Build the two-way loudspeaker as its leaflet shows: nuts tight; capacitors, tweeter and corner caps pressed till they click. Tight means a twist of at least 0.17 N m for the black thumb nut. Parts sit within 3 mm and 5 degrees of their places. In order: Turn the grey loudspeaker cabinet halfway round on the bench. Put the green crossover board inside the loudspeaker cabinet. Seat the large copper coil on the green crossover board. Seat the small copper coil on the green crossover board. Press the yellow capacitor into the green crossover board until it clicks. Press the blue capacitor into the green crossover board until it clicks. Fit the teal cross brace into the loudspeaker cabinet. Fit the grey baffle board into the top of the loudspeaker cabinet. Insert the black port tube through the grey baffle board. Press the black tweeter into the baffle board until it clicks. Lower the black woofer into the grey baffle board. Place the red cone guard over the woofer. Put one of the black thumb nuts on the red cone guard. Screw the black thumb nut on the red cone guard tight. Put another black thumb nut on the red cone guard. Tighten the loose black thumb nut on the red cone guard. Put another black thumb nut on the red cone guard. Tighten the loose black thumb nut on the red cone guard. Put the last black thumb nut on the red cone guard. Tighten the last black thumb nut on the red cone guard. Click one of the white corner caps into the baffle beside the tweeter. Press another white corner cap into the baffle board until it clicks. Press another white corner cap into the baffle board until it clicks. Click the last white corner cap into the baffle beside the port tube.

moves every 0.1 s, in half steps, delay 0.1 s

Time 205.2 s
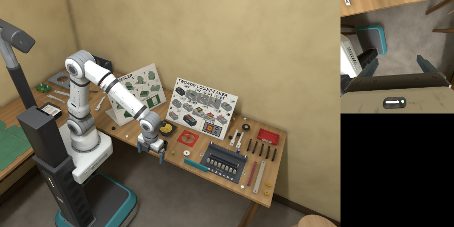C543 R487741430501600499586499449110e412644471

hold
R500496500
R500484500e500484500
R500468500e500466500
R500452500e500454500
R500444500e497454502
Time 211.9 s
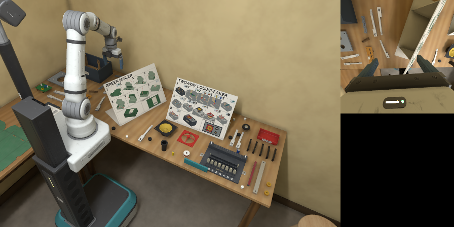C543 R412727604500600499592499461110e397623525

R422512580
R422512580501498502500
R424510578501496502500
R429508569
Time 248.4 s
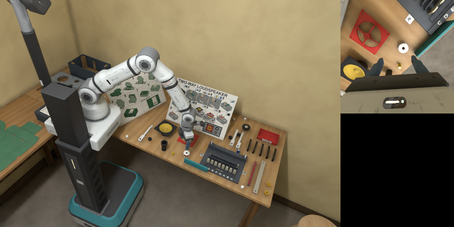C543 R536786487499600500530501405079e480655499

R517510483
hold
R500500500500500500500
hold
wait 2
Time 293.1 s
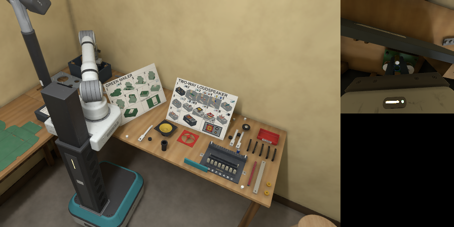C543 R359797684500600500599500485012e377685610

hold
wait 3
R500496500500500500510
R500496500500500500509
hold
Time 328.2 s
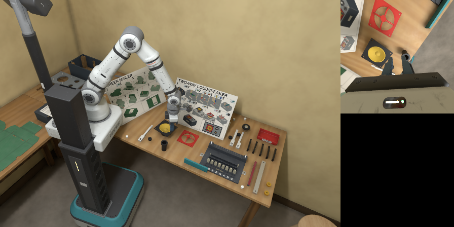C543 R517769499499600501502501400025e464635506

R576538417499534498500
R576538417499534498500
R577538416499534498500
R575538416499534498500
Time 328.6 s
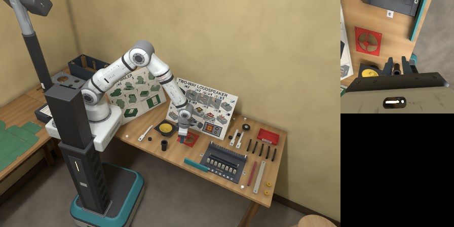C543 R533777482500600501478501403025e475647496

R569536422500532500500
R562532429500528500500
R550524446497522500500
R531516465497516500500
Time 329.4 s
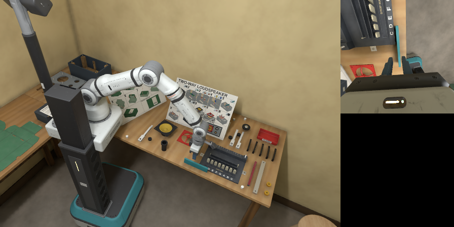C543 R548784465500600500455500411025e484662487

hold
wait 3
R502508499
R502518496
R502536493500502500500
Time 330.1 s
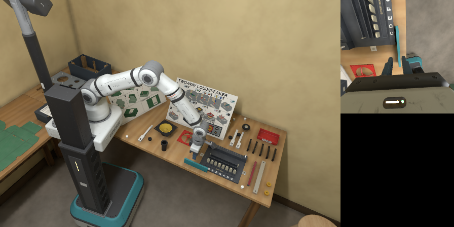C543 R548785465500600500455500411025e485663487

R504546492
R504548492
R504540495
R500536497
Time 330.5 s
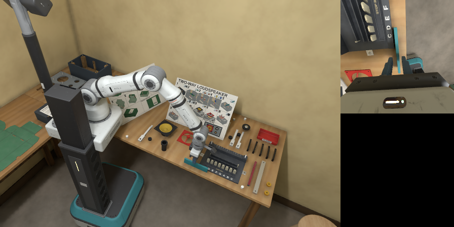C543 R549794464500600500454500411025e488670485

R500534500
R500528500
R500520500
R500510500
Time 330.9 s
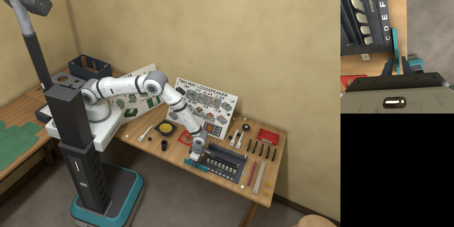C543 R549801463500600500454500411025e490674484

R500504500
hold
hold
hold
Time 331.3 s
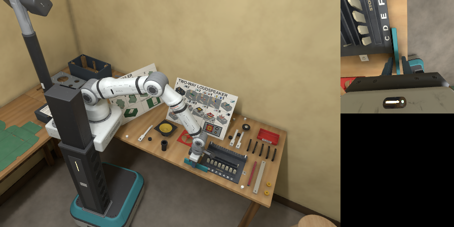C543 R549802463500600500454500411025e490675484

hold
hold
R500498500500500500476
hold
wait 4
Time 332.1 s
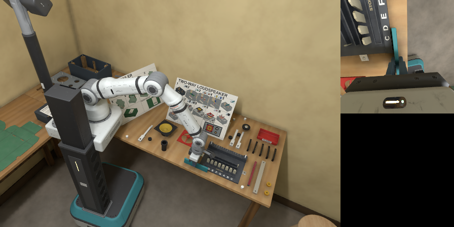C543 R549802463500600500454500411008e490674484

R500496500
R500486500
R500468500
R500446500
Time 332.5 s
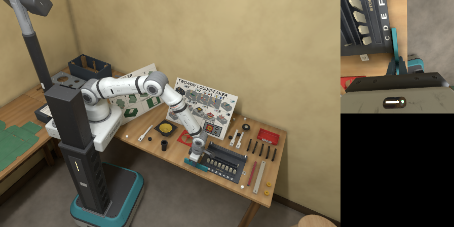C543 R549800463500600500454500411008e489672484

R500430500
R498418501
R489416513500498500500
R474420529500494500500
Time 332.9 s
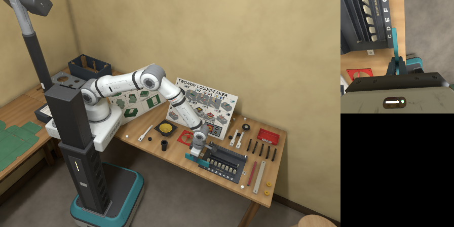C543 R549785463500600500454500411008e484661487

R454428549500490500500
R440434564500486500500
R432442572501484502500
R430450576500484503500
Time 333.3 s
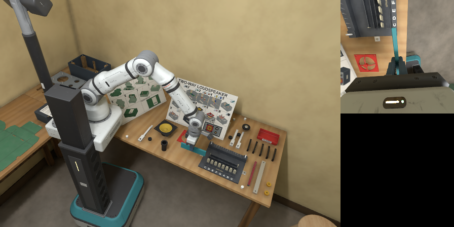C543 R539771474501600500462500408008e473645494

R426456579500482503500
R426458582500482500500
R425460580500482500500
R425462580501484502500
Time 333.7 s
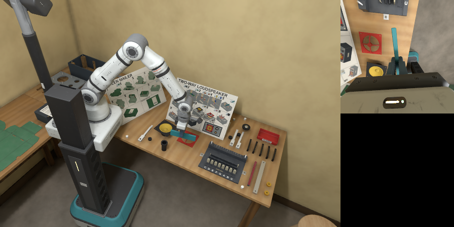C543 R524762490501600499473500404008e461632504

R425464580501482502500
R424466583501482502500
R424468583501482502500
R424468583501482502500
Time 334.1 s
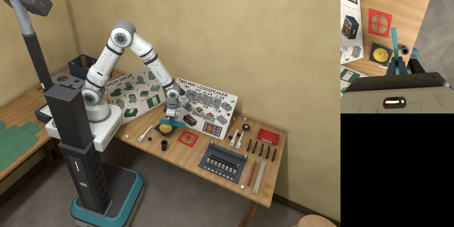C543 R508754507500600499486499401008e447623513

R424468583501482502500
R423470581500482500500
R423470581500482500500
R424470583503482500500
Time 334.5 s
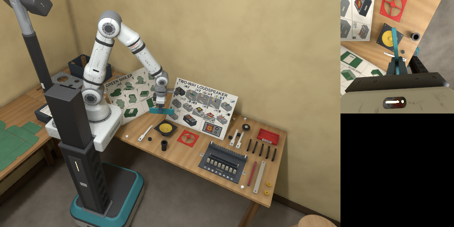C543 R492748524501600499499499400008e431617518

R424470583503482500500
R424470583501482502500
R425470584501484502500
R425470584501484502500
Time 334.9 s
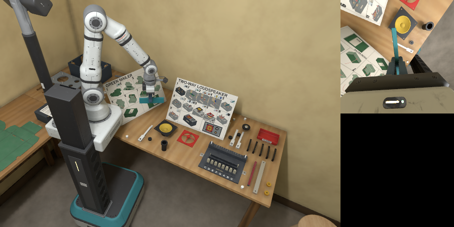C543 R476742541501600499511499401008e415614520

R424470583501482502500
R423470584501482502500
R424472586501482502500
R424472586501482502500
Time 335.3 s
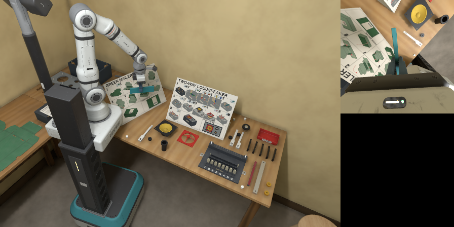C543 R460736557501600500523499403008e405613517

R424472586501482502500
R424472586501482502500
R425474587501482502500
R426474589501482502500
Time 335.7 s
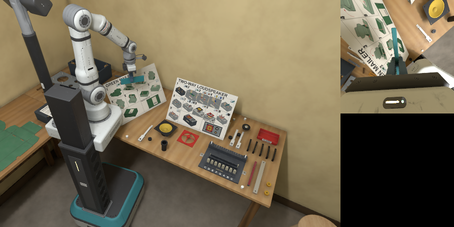C543 R444731574501600500536499407008e403613515

R425480590501482502500
R422490590501484502500
R422500590501484502500
R422510590501484502500
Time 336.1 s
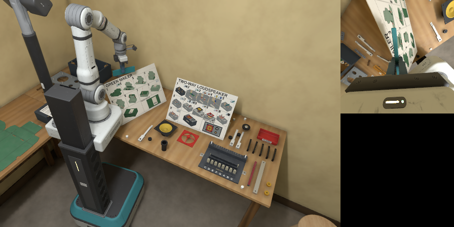C543 R428728592501600500547499412008e405614523

R423516588501484502500
R423522588501484502500
R423526588501486502500
R423528588501486502500
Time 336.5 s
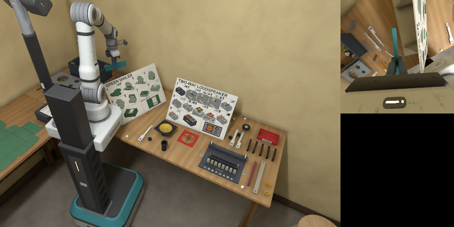C543 R412731609500600500557500418008e404616538

R423530588501486502500
R425534587500486500500
R425536587500486500500
R424538586501484502500
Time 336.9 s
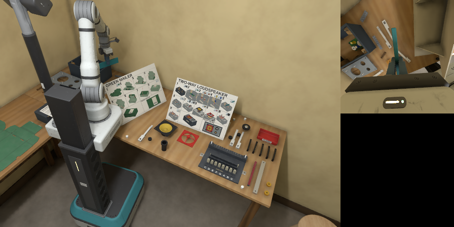C543 R397737626501600499565499424008e400622556

R424538586501484502500
R424538586501486502500
R425540587501486502500
R425540584503486500500
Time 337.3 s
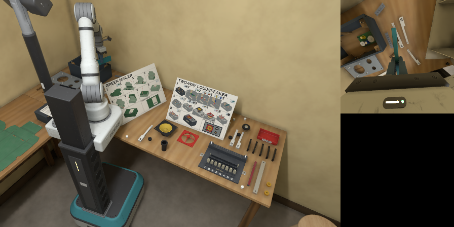C543 R381745643500600499573500431008e392632572

R425540584503486500500
R425540584501486502500
R425542584500486500500
R427542583500486500500
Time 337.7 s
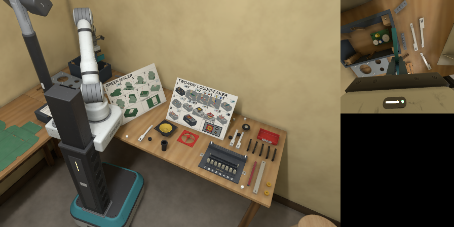C543 R366753660500600500579500439008e384646586

R424540583501486502500
R426540582501486502500
R431538578501486502500
R439534569503488500500
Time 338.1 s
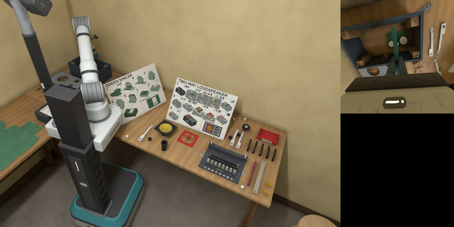C543 R350761676500600499585500448008e375665598

R452526553503492500500
R469516535500494500500
R483508520
hold
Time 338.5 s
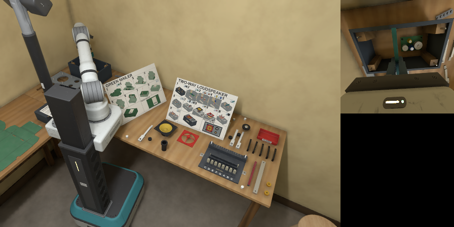C543 R341766686500600500588500453008e371679603

R498500501
hold
hold
hold
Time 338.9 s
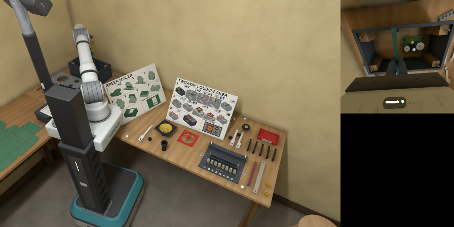C543 R341766687500600500588500453008e371679604

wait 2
R502508499508500501500
R500516497518500504500
R500518493520500507500
R500516493518498511500
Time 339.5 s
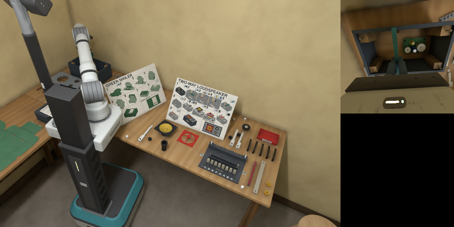C543 R341768687498600507588505453008e371673601

R500516493515498514500
R502512493511500515500
R501508494507500512500
R502504496504498509500
